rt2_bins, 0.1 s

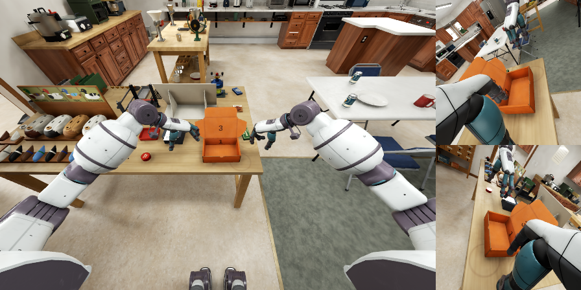R 597 -214 975, 0 -1 -100, 50 86 -1, 34, tips 21 22 156, 24 97 158, 7 56 111. L 604 168 977, 1 0 -100, -49 87 0, 119, tips 22 14 152, 29 -127 154, 6 -130 155. Base. Head 0 50. Camera 119 0 1534, 64 0 -77, 0 -100 0

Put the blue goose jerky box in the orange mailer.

0 128 128 128 128 128 128 18 128 122 126 129 131 127 128 145 131 128 128 128 128 128 128 0 128 128 128 128 128 128 128 128 128 128 128 128 128 128
